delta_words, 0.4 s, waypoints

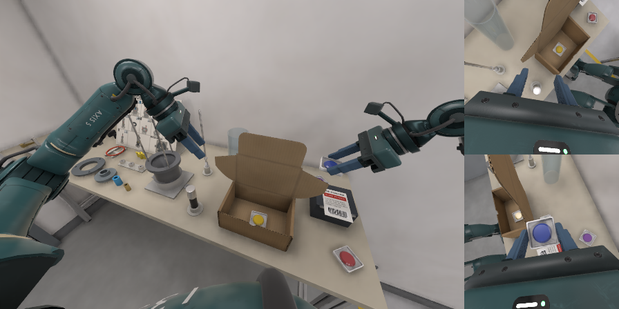R 279 276 324, -55 77 33, 48 -3 88, 54. L -89 244 354, 49 87 8, 15 0 -99, 53. Base. Head 13 37. Camera 512, 0 60 80, 100 0 0

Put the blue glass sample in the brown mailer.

R left 70 down 10 near 60 tipaway 0 close 5 L left 6 up 2 away 4 tipaway 0 close 1 B500499500 E499500
